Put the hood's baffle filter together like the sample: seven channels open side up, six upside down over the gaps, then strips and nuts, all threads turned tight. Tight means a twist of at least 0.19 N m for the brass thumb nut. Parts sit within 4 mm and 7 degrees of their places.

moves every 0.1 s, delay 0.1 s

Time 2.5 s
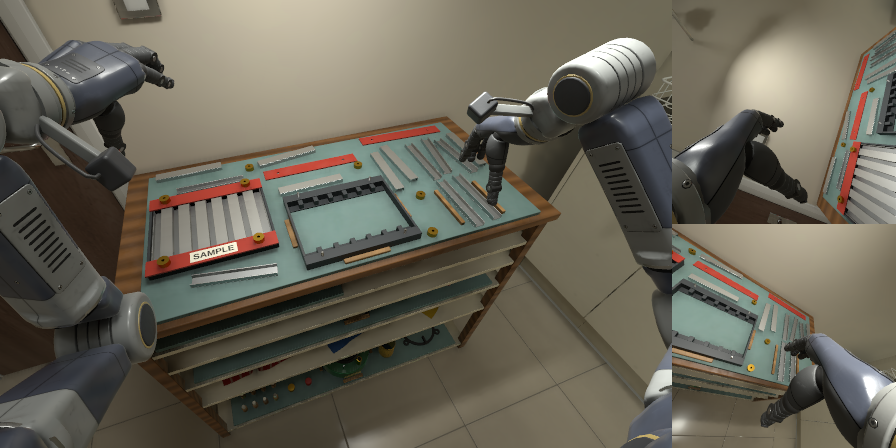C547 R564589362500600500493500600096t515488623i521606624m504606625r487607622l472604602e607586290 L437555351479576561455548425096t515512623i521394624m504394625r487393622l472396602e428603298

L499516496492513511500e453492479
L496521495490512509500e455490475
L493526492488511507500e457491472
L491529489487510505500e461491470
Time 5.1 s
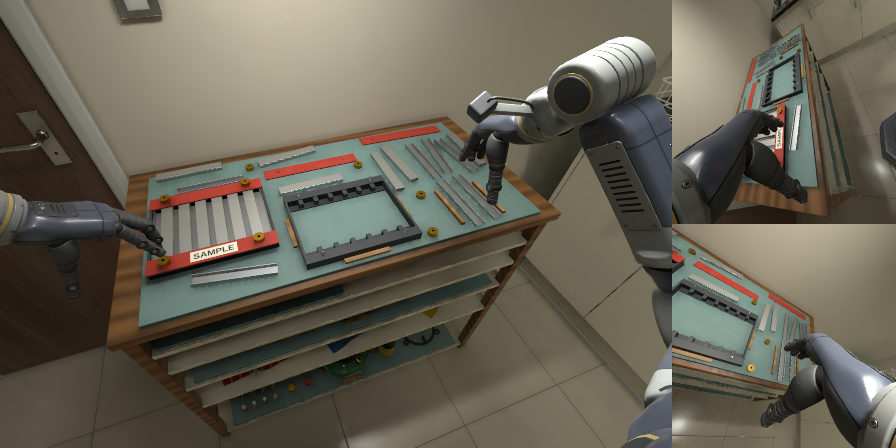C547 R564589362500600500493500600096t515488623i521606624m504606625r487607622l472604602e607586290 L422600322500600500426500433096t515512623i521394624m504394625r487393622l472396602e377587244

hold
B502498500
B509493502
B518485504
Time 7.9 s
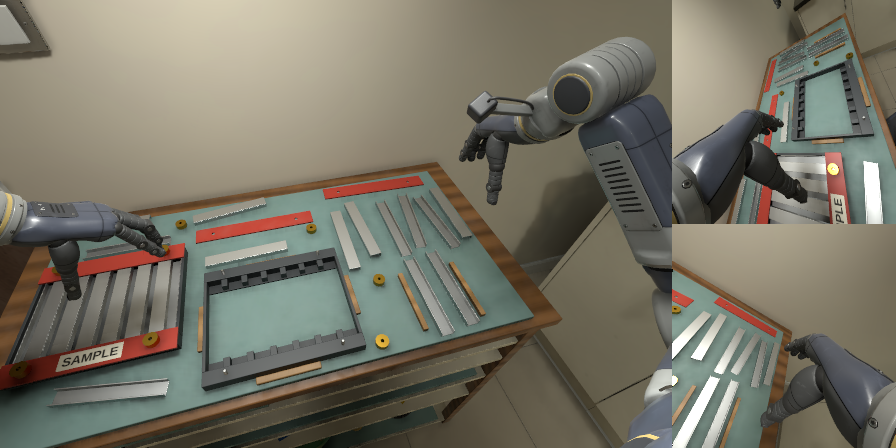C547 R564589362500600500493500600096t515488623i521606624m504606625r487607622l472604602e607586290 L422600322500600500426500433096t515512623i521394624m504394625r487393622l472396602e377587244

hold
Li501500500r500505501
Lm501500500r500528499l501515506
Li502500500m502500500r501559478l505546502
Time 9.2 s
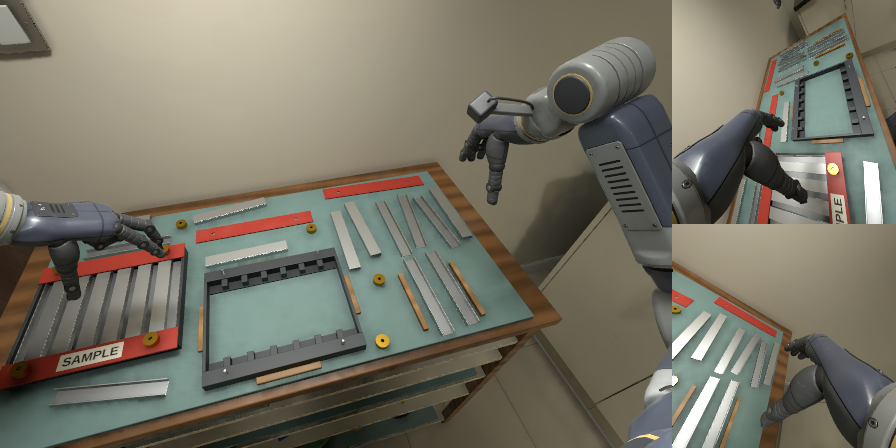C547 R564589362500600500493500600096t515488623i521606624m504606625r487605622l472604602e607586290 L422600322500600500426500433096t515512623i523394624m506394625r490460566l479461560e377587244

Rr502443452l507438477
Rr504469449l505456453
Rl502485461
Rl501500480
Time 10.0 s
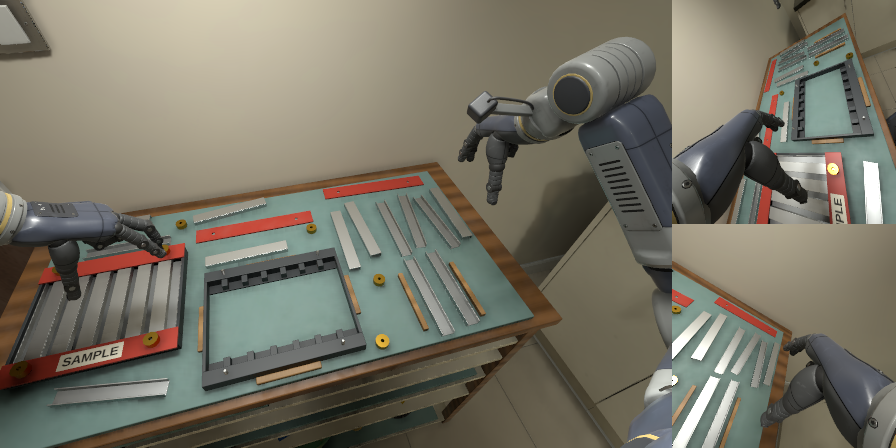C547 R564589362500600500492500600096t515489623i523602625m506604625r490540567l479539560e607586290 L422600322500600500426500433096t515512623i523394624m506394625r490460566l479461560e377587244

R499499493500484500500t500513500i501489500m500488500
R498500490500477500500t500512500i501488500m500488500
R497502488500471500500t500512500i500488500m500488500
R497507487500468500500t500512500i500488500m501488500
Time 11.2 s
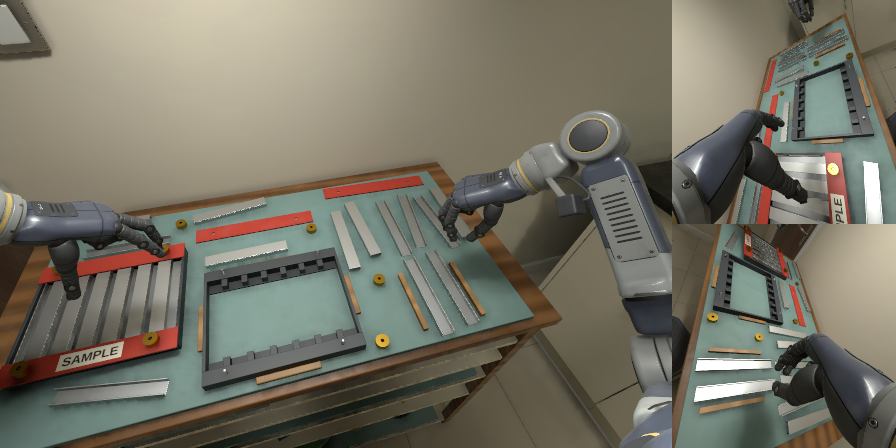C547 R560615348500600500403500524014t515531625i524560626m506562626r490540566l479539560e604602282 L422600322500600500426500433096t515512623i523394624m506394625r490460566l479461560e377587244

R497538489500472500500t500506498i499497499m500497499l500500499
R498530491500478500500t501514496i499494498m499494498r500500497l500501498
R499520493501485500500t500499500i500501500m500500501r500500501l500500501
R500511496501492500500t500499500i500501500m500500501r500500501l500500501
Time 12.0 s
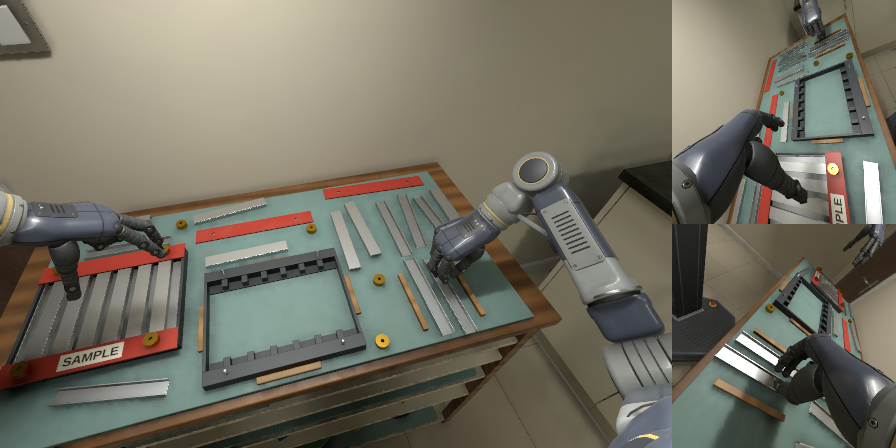C547 R558635343500600500403499475009t515535624i524558626m506559626r490540566l478539559e600606283 L422600322500600500426500433096t515512623i523394624m506394625r490460566l479461560e377587244

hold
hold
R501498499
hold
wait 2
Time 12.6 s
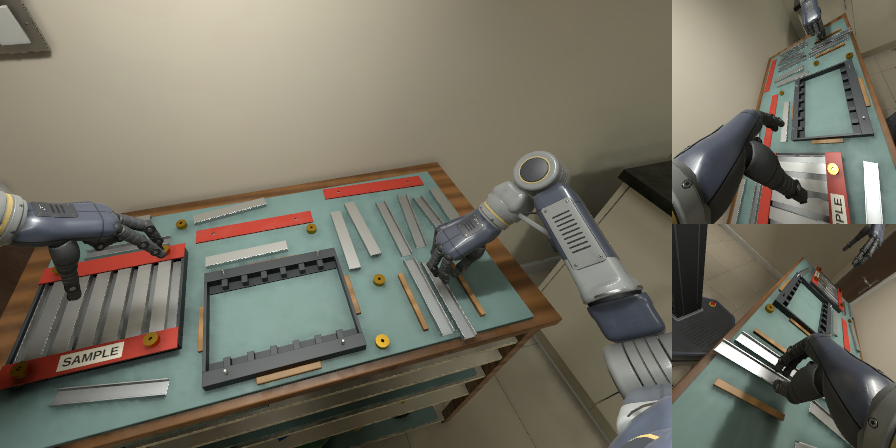C547 R558635343500600500403500475010t515534625i524559626m506559625r490540566l478539559e601605283 L422600322500600500426500433096t515512623i523394624m506394625r490460566l479461560e377587244

R503500494e505498496
R505500489e509498492
R506504487e509499489
R505509488e506502489
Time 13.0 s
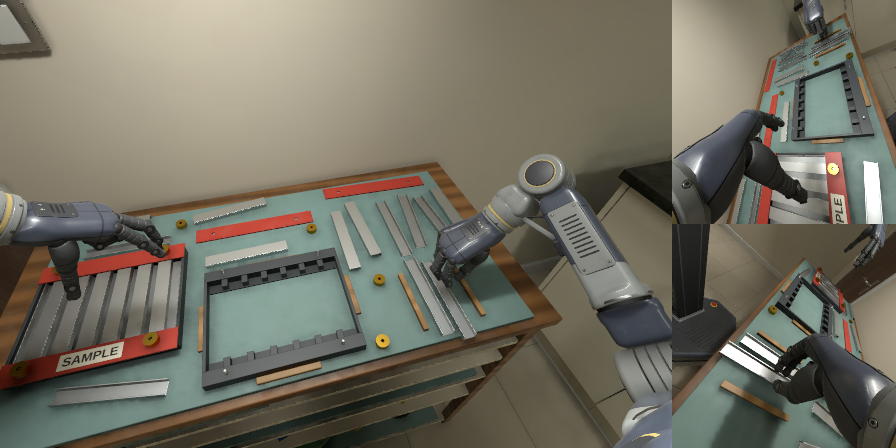C547 R560635340500600500403500475010t515534625i524559626m506559625r490540566l478539559e603605281 L422600322500600500426500433096t515512623i523394624m506394625r490460566l479461560e377587244

R503513492
R501515497
R500513499
R500509499500499499500
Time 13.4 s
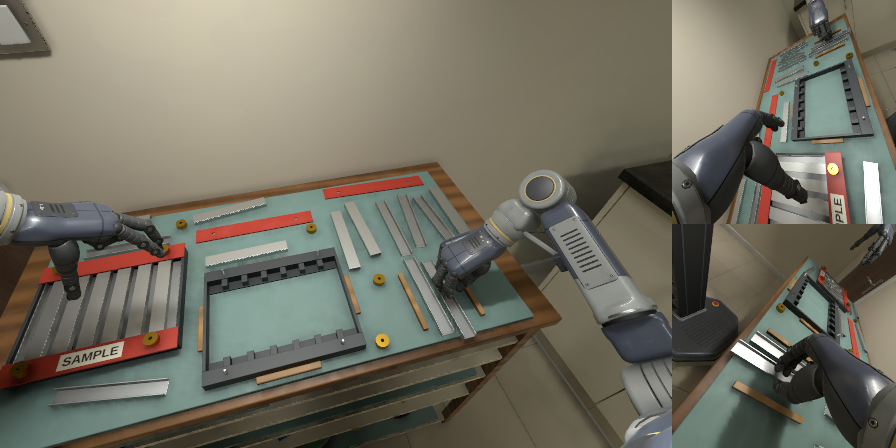C547 R561641338499600500403499475010t515534625i524559626m506559625r490540566l478539559e604607277 L422600322500600500426500433096t515512623i523394624m506394625r490460566l479461560e377587244

R501506499
R500504499
hold
hold
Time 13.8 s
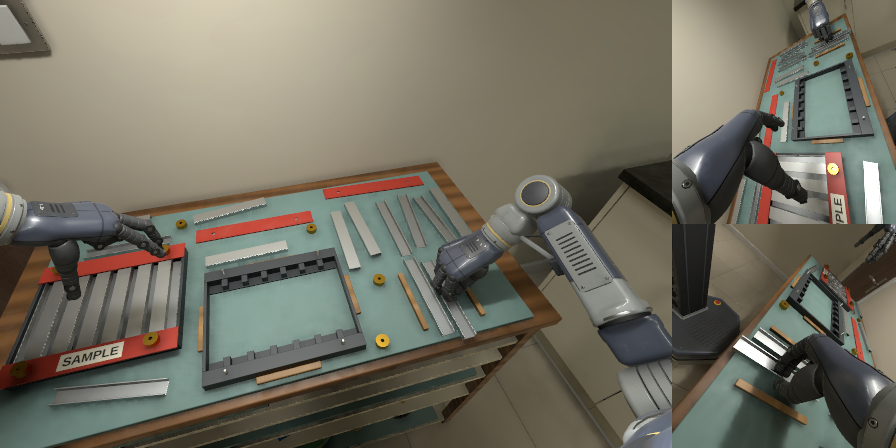C547 R561643338500600500403500474009t515534625i524559626m506558624r490540566l478539559e603608277 L422600322500600500426500433096t515512623i523394624m506394625r490460566l479461560e377587244

hold
Rt500506500i500494500m500497502 L500500498500504500500t500492501i500511501m500508500
Rm500497501 L499499495500508500500t500488501i500515501m500512500
Rt500506499i500493499m500496500 L497499491500515500500t500487501i501513500m500512500
R501500499t500503499i499497499m500499499 L496499488500523500500t500488500i501511500m500512500
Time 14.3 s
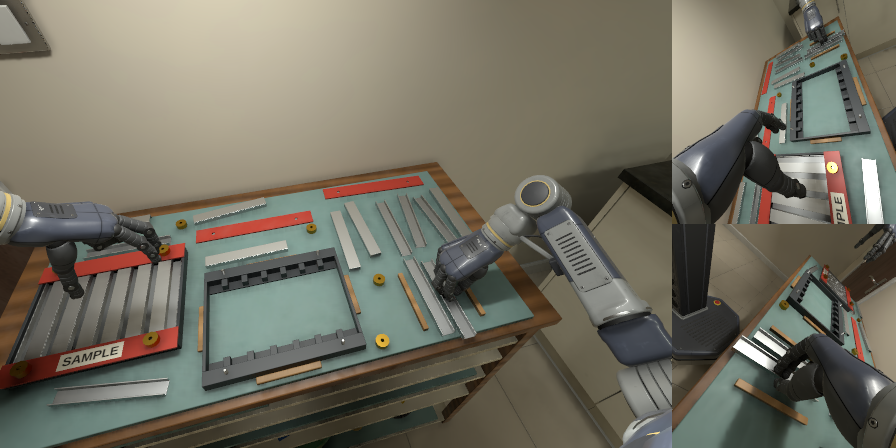C547 R561643338500600500403500474002t515538625i524555626m506555626r490540566l478539559e603608277 L421600321500600500422500437086t515505624i523405626m506401625r490460566l479461560e377588245

R501496499t501506498i499496499m500497499r500500499l501500499 L495499485500530500500t500487500i500512500m500512500e500497509
R501490499500501500500t501511496i498494498m500496498r500500497l501500497 L494499482500535500500t500488500i500512500m500512500e496487506
R499480499500502500500t501512496i498493497m500495498 L494499480500537500500t500488500i500512500m500512500e491471501
R497473499500504500500r500500497l501500497 L494499480500537500500t500490500i500512500m500512500e490460501
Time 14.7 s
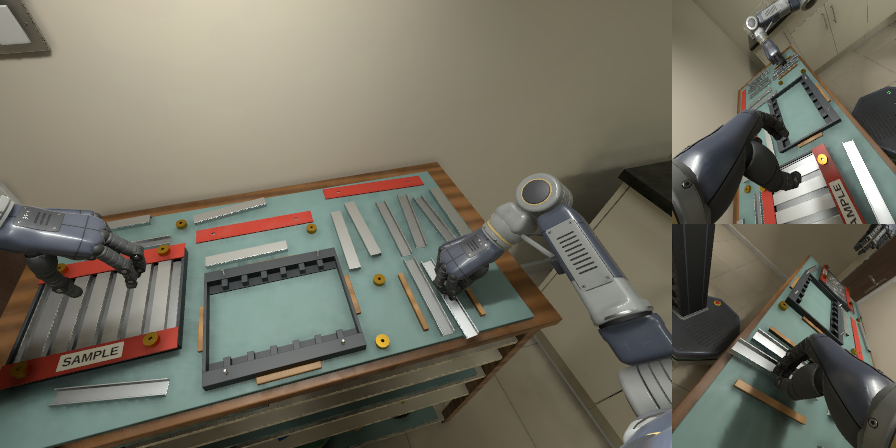C547 R561642338500600500403500475000t515540624i524553626m506554625r490540565l479539558e603607277 L419600315500600500403500476055t515489624i524421625m506417625r490460566l479461560e377585247

R493474499500510501500r500500497 L493501480500537499500t500491500i500512500m500512500e492454503
R489481498500517501500m499494497r500500497l500500498 L493504480500537499500t500491500i500513500m500512500e495456504
R484490498500525501500r500500497l500500498e500504494 L493511481500537500500t500490500i500506500m500512500e498460506
R480496499500531502500e495519480 L494520481501538500500t500489500i500505500m500505500e501463508
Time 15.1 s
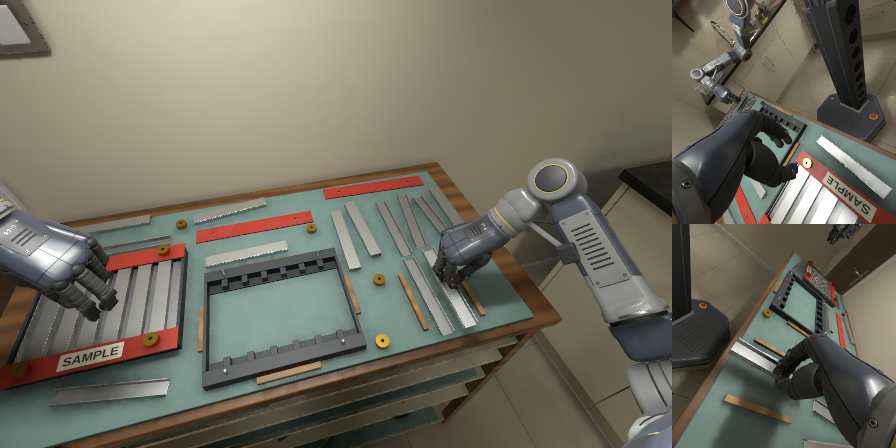C547 R558632338500600500401500490000t515541624i523552625m506554625r490540561l479539555e605606276 L416601306500600500405500531028t515477625i524436626m506432626r490460566l479461560e373567247

R478499498501534502500r500501497l500501498e488526477 L494531481500538499500t500499500e503468511
R477500498501536502500e486524478 L494539481500537499500t500497499i499504499m500503499r500500499l500500499e505472514
R477500498501536502500 L493543480501537500500t500497500i500501500m500503500r501500500l501500500e504486514
R477500498501536502500r499501499l500501499 L493543481501536500500t500495499i500501499m500502499l501500500e502505513
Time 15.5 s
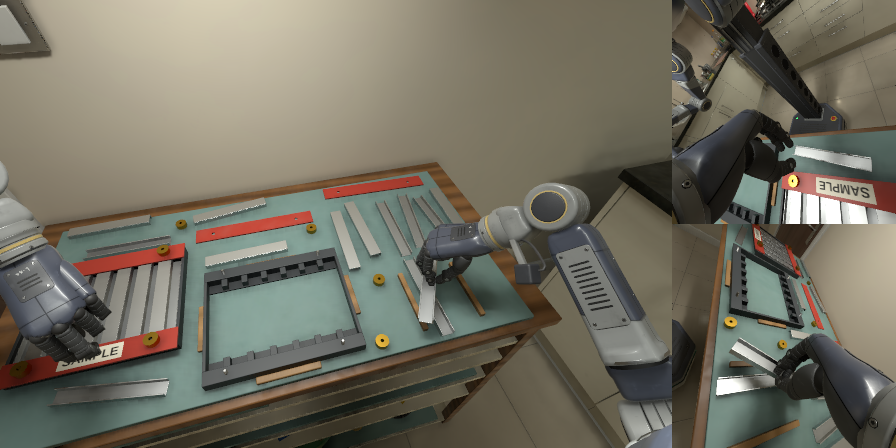C547 R548631338498600501408497539000t514540624i523552625m506554625r490541558l479540552e601615267 L413614298500600500437500578015t515470624i524441625m506439625r490460566l479461559e374553251

R476499498501536501500 L495540483500532500500t501492498i500503499m500502499r500499498l500500498e501513512
R476499498501536501500 L496534486500526500500t500499500i500499500m501500500r499500500l499500500e501512510
R476499499502536501500i499495498r500501499l500501499 L497523490500518500500l500500501
R477500499502536501500 L499514494500511500500r500500501
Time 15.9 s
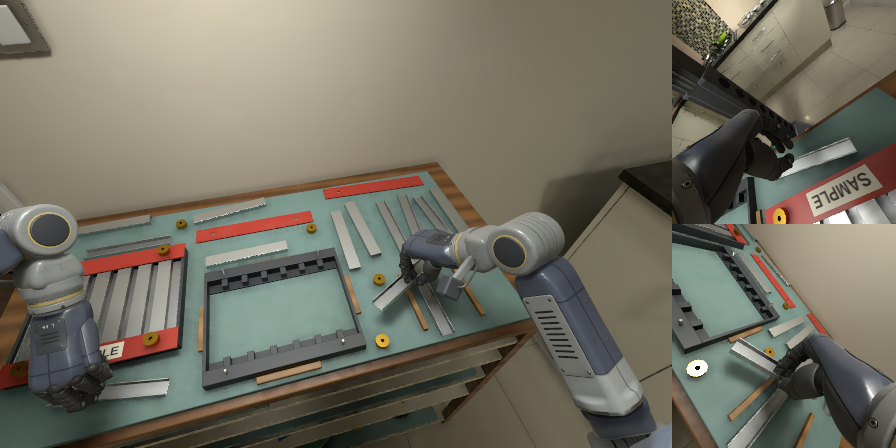C547 R538631337497600504441495581000t514540624i523552625m506554625r490542557l478541552e593623262 L410631291500600500481500598006t516463623i524443625m506441625r490460565l479461558e375556256

R477500498502536500500 L500506497500505500500
R477500498502536500500
R477499499502536500500
R479499500502535500500
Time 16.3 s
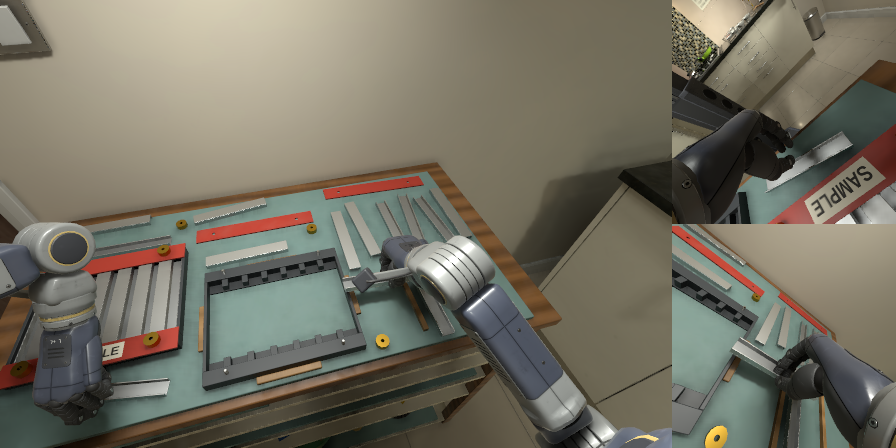C547 R527631337499600508491492599000t515541624i524553625m506554625r490542556l478542551e581628268 L410635290500600500491500600009t515465624i524441625m507441625r490460566l479461560e375558257

R484499500503526500500
R490499499502516500500
R494499498501511500500
R494499499500510499500 L501499499
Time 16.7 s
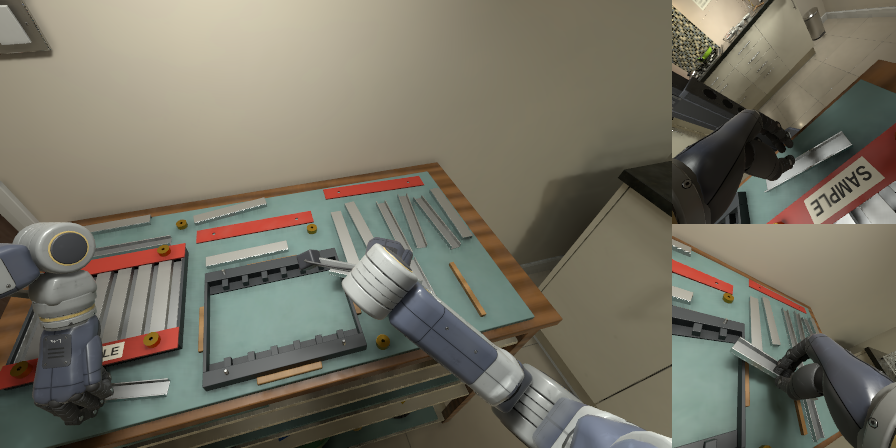C547 R520631337503599510530489595000t515541624i524553625m506554625r490542556l478542551e571626280 L410635290500600500491500600009t515465624i524441625m507441625r490460566l479461560e376558257

R493499500501510500500
R490496501502510501500e470508497
R492498500501511500500e453518478
R493502497499513499500e449517472
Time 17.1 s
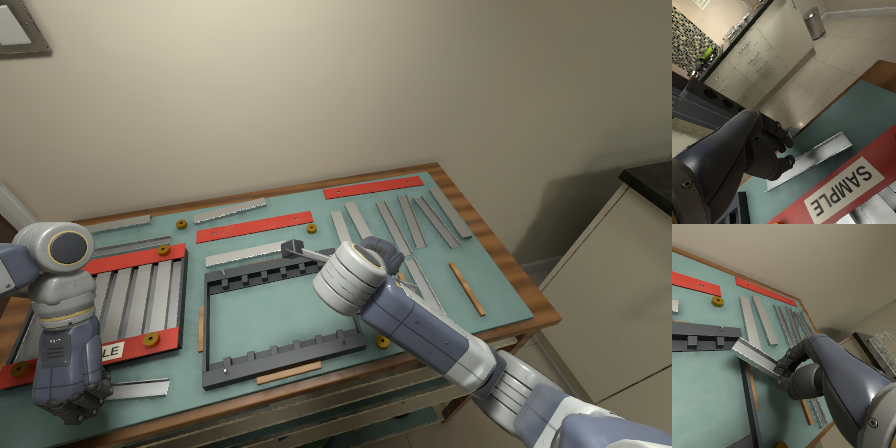C547 R516630338504599512545488589000t515541624i524553625m506554625r490542556l478542551e562626283 L409635290500600500491500600009t515465624i524441625m507441625r490460566l479461560e375558257

R493502498500514499500e452509475
R492500499501514499500e455504479
R492500499501515499500e458499483
R490500499501517500500e456494485
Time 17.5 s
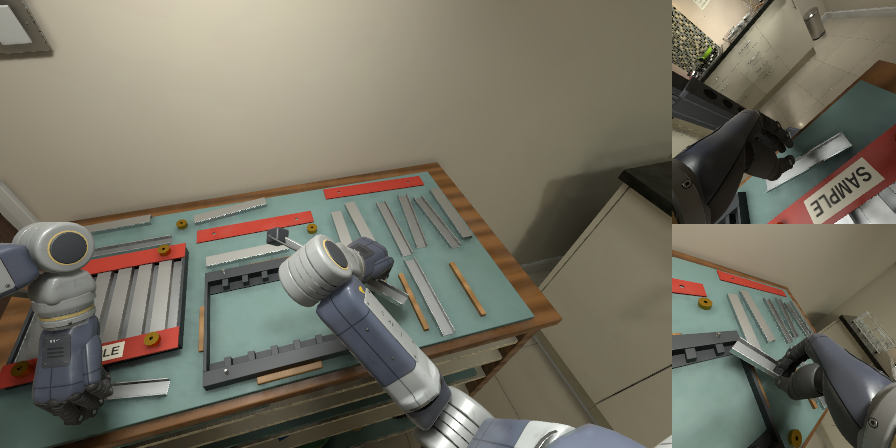C547 R513631338508599510562488578000t515541624i524553625m506554625r490542556l478542551e541631273 L410635290500600500491500600009t515465624i524441625m507441625r490460566l479461560e376558257

R487499499501521500500e450488485
R484499499501523499500e447482485
R483500499501524498500e448476488
R484500499501525499500e450470491
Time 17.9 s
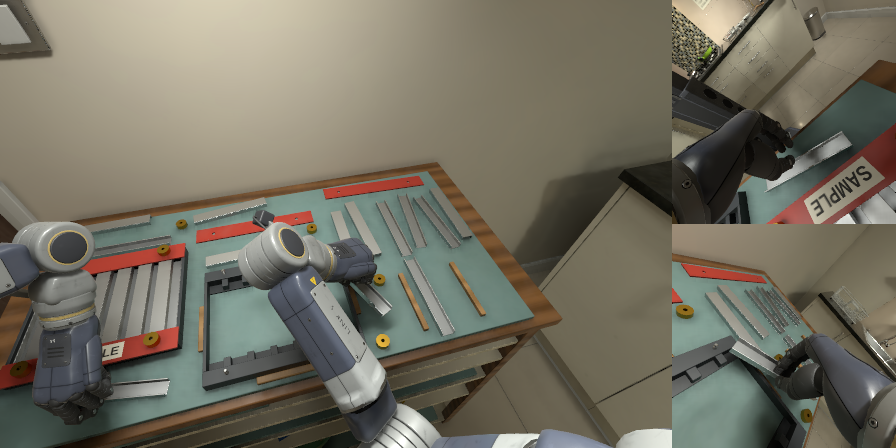C547 R507631338511599508582486555000t515541624i524553625m506554625r490542556l478542551e519626266 L410635290500600500491500600009t515465624i524441625m507441625r490460566l479461560e376558257

R487502498501522499500e460471494
R491507498501515499500e475479496
R496511499500508500500e487488497
R499511499500503500500e494495497
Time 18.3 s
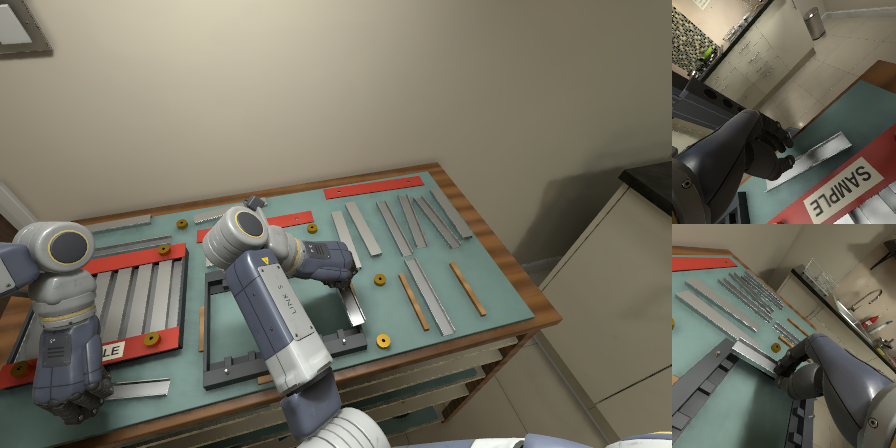C547 R501632337515599504595484527000t515541624i524553625m506554625r490542556l478542551e503615263 L410635290500600500491500600009t515465624i524441625m507441625r490460566l479461560e376558257

R501508499e497499497
hold
R501500499
hold
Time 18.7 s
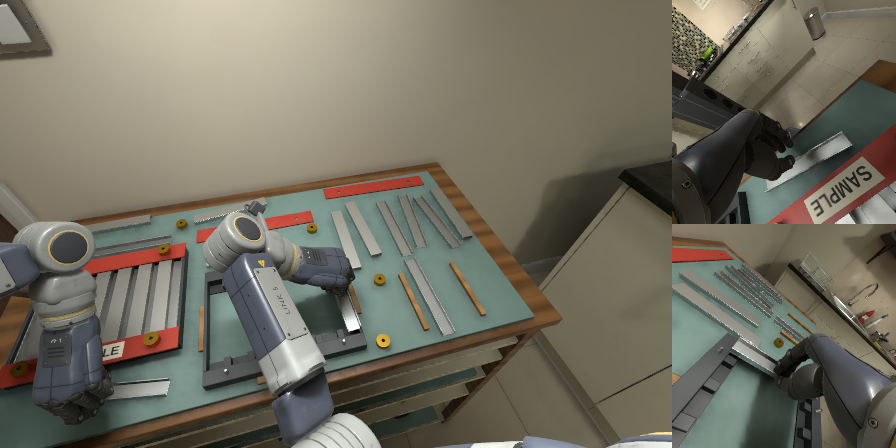C547 R501636337516599504596484525000t515541624i524553625m506554625r490542556l478542551e501614262 L410635290500600500491500600009t515465624i524441625m507441625r490460566l479461560e376558257

hold
hold
R502502498499502502500 L501505500500501500500
R502504497499504504500e496495499 L500510501
R502503498499503503500e494495497 L500513501
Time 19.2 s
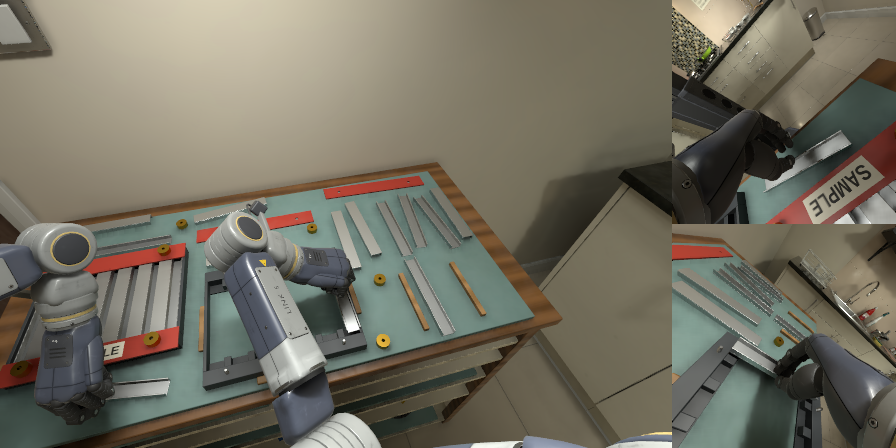C547 R501637337514599503596486523000t515541624i524553625m506554625r490542556l478542551e501614262 L410637290500600500491501600009t515465624i524441625m507441625r490460566l479461560e376558257

R501501499 L501513500501500501500
R501502499e496497497 L502512499
R502504499e496496496 L501508499
R501506499e497497496 L501505499
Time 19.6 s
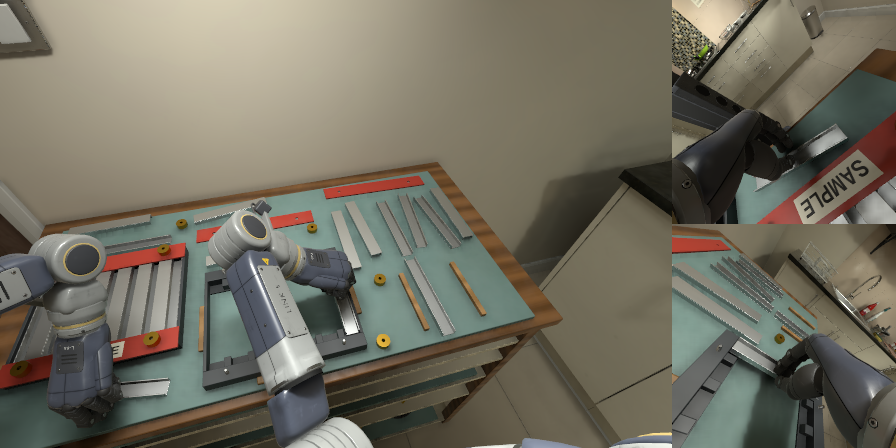C547 R501638337512599502597488521000t515541624i524553625m506554625r490542556l478542551e499612260 L410642291500600500492500600009t515465624i524441625m507441625r490460566l479461560e376562258

R501507499e498498497 L501504499
R501507499e498498497
R501506499e497498497
R500503499
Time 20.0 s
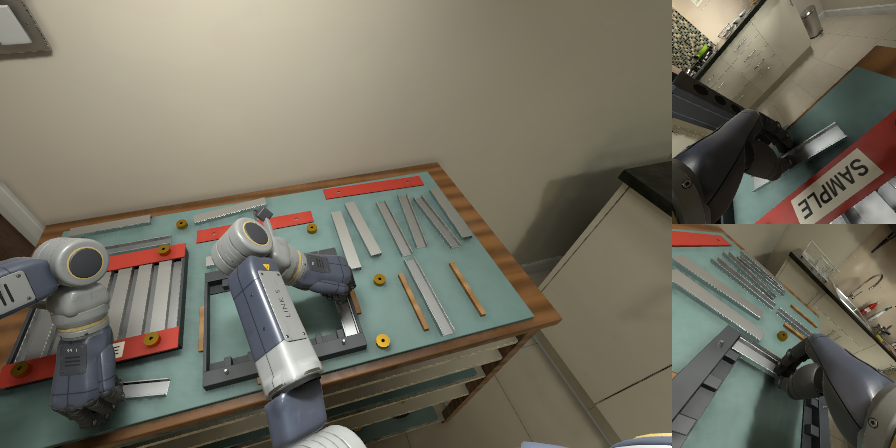C547 R501642337512599502597488521000t515541624i524553625m506554625r490542556l478542551e498611259 L410644291500600500492500600009t515465624i524441625m507441625r490460566l479461560e376563259

hold
hold
Rt501507498i499496499 Lt500497500i500503500m500504500
Rt500502499i500499499m500498499 Lt500496500i500504500
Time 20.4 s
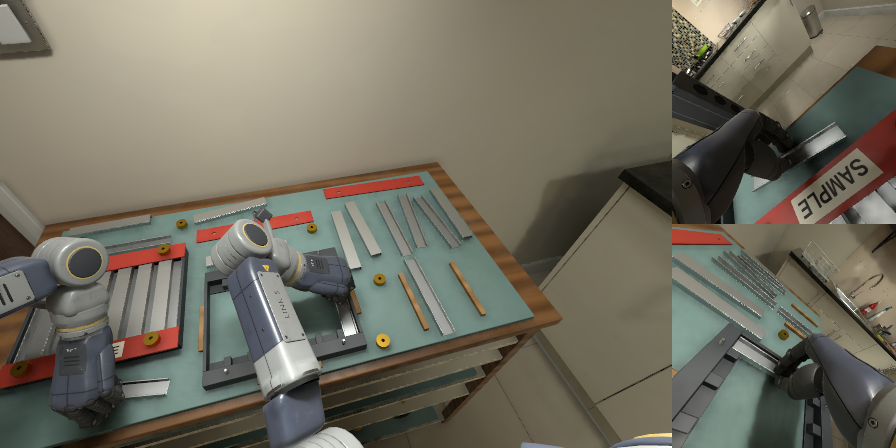C547 R501642336512599502597488521000t515541624i524553625m506554625r490542556l478542551e497611258 L409643291500600500492500600009t515465624i524441625m507441625r490460566l479461560e376563259

Rt500499500i500501500m500501500e497496498 Li500505500m499505500
Rt500498500i500502500m500502500 Lt500495500i500505500m499505500
Rt500497500i500503500m500504500 Li500502500m499500500
Rt500497500i500504500m500504500 Lt500496500i500499500m500499500
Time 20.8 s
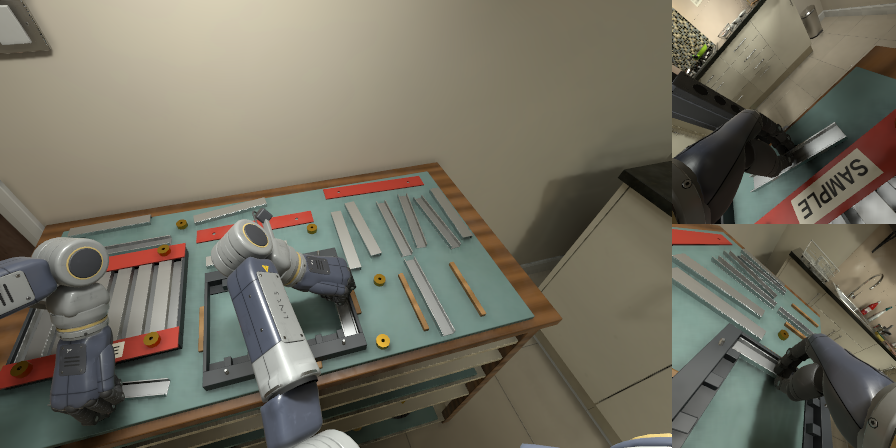C547 R501642336512599502597488521002t514538624i524555626m506555625r490542556l478542551e497610258 L409644291500600500492500600000t515461624i524446626m506446626r490460566l479461560e376563259

Ri500504500r500499502l500499501 Lt500498499i499502499m500502499
Rr500498503 Lt501494497i499505498m500505498r500500498l500500498
Rl500499501 Lt501490496i498508497m500507497r500500497
Rr500500502l501500501 Lr500500497l501500497
